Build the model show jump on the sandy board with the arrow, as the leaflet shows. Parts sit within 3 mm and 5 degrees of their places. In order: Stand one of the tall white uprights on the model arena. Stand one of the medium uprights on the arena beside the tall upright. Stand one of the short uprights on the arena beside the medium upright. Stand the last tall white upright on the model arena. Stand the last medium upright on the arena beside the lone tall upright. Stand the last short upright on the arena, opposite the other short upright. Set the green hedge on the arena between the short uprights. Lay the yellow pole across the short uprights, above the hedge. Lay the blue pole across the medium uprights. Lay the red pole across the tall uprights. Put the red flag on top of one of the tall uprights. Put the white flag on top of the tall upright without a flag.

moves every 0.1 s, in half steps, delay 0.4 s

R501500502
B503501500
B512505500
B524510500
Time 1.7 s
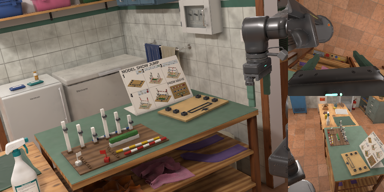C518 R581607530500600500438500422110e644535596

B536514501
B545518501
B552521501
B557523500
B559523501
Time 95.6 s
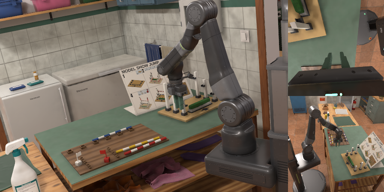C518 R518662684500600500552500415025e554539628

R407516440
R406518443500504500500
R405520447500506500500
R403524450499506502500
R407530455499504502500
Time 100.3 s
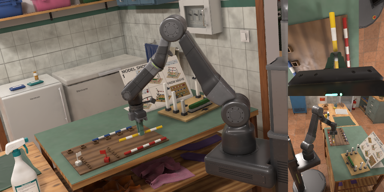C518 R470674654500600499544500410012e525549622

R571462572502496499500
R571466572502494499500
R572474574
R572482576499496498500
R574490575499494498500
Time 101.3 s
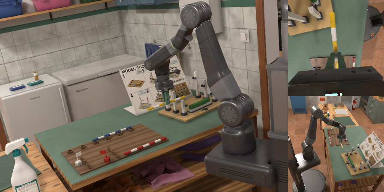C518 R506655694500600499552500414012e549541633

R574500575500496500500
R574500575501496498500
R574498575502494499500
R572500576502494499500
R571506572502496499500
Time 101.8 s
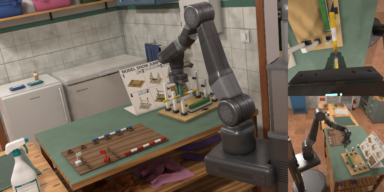C518 R524655713499600500555500417012e553543644

R563514564502496499500
R542524540
R519528518
R505518505
hold
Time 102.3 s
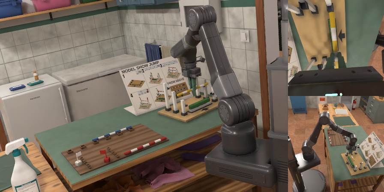C518 R544655734499600500559500420012e558549657

hold
R499498496
hold
hold
R499498496
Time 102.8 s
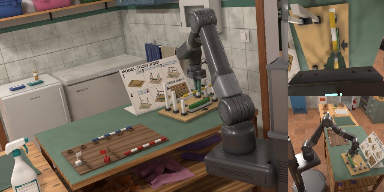C518 R552661742499600501560501420012e559552664

R496498495
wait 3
R501504496499498498500
R500512494
R499516496
R499516498
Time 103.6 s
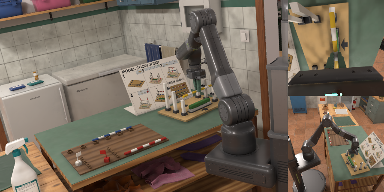C518 R551661742499600500560501420012e559552664

R501518498
R501522496
R499528496
R499530498500500500500
R501526498
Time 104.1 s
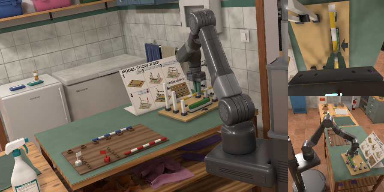C518 R551665742500600500561500421012e558553665

R501518498
R499508496
hold
hold
hold
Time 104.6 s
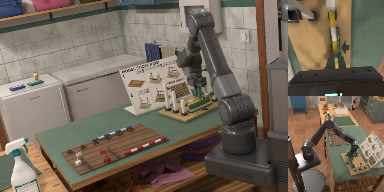C518 R551672742500600500561500421012e557556669

R501498498500500500514
hold
hold
hold
hold
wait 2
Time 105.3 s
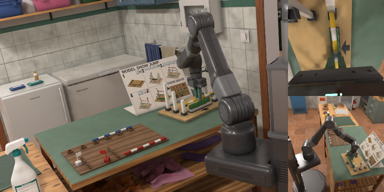C518 R551673742500600500561500421012e557557670

hold
R499480496
R496460493
R474446474
R451442455500502500503
R430450442500504500500
R417464440
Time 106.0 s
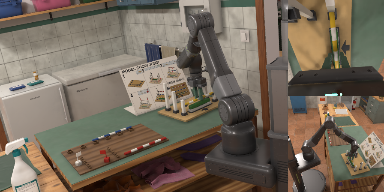C518 R551672742500600500561499421026e557556669

R407476440500502500500
R404480445500504500500
R401484448
R400490451499504502500
R399494455
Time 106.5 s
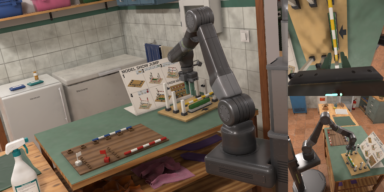C518 R537659730500600500560500420029e554549656

R399496457500504500500
R397496457
R395498458501502502500
R396498460501504502500
R398498459
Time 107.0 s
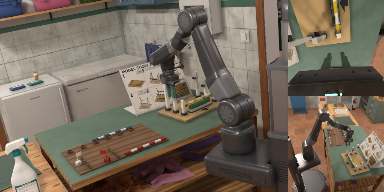C518 R510656717500600500557500418029e545547647

R398500459499502502500
R396504462499504502500
R397508464
R396512466500504500500
R396516468
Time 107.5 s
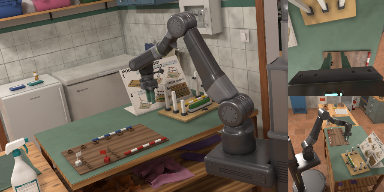C518 R482656706501600500554500416029e532551643

R397524472501502502500
R401534477501502502500
R405544484501504502500
R414558494
R428566501501502502500
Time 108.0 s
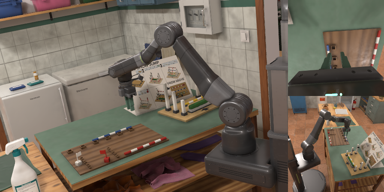C518 R453659696501600500552499414029e516559641

R455560502
R482544501
R496522501
hold
hold
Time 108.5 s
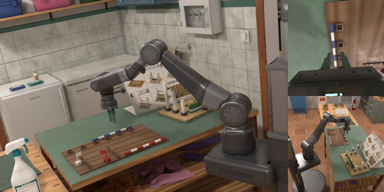C518 R429672692500600500550500413029e498577643

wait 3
R504498501
hold
R504498501
hold
hold
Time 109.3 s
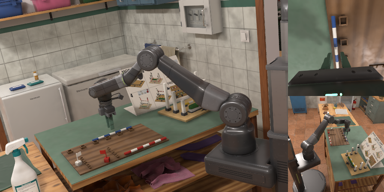C518 R426678693500600500550500413029e495581644

R502510499
R502522499
R501534498
R501536498
R502530499
R502518499
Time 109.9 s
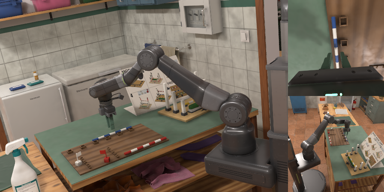C518 R426679693500600500550500413029e495581644

R504508499
R502502499500502500500
R502498499
hold
R502496499500500500472
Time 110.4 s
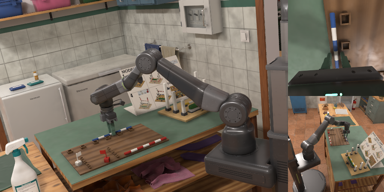C518 R426688693500600500550500413029e493585645

hold
hold
hold
hold
hold
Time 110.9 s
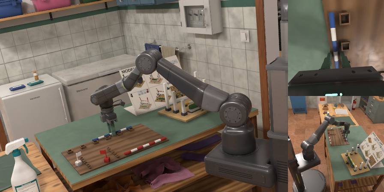C518 R426688693500600500549500413029e493585645

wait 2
R502480499
R507460502
R524438512500498500500
R543428521
R562422531498498501500
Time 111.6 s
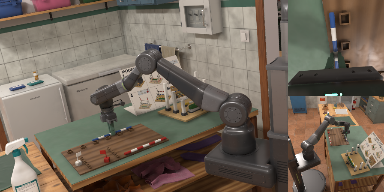C518 R426688693500600500549500413012e493585645

R572424536
R577428541500498500500
R579432541500496500500
R582436542
R584438543499498498500
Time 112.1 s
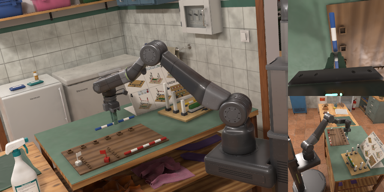C518 R434672697500600500550500413012e501575645

R589446544501496498500
R591454546
R594462547500498500500
R595470551500496500500
R597482550
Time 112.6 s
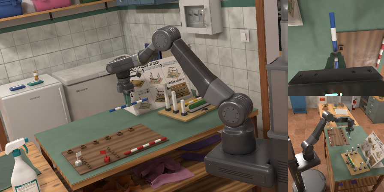C518 R455654709500600499552499415012e517562648

R599490550500496500500
R599494550
R599498552499496498500
R599498552
R599498550502498499500
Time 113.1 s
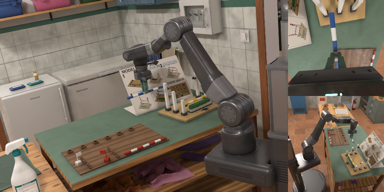C518 R480645722500600500555500416012e531555651

R598498548502496499500
R598498548500496500500
R597500550500496500500
R597500550
R594504549501496498500
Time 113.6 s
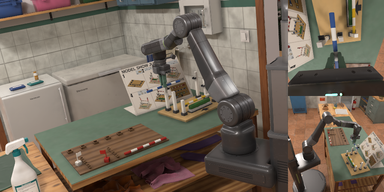C518 R506645737500600499557500418012e542554658

R587512545
R560524529500498500500
R530530511
R508520500
R501506498
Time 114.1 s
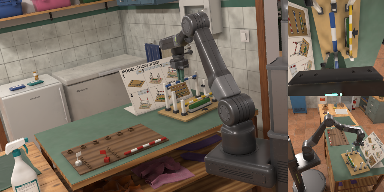C518 R532646751500600499560499420012e551556666

hold
hold
hold
hold
R497496497
